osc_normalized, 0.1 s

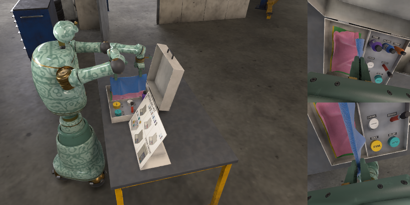R 389 -20 229, -1 0 -100, -8 -100 0, 10. L 581 -33 230, 0 1 -100, -8 -100 -1, 2. Base. Camera 159 -1520 1160, 27 74 -61, 94 -33 1

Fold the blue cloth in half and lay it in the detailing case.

[0.000, 0.000, 0.000, 0.000, 0.000, 0.000, 0.87, 0.000, 0.000, 0.000, 0.000, 0.000, 0.000, 1.00, -0.003, -0.027, 0.000]
